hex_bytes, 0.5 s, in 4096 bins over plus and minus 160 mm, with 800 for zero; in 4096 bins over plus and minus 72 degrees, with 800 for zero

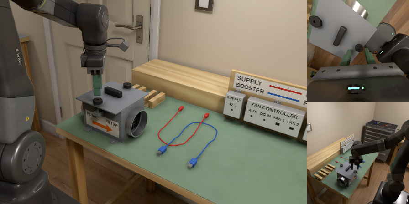R -162 405 849, 0 100 1, 8 1 -100, 41. Base. Camera 588, 2 47 88, 100 -4 0

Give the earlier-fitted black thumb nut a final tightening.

9A46147897FE8012B3A03800800800
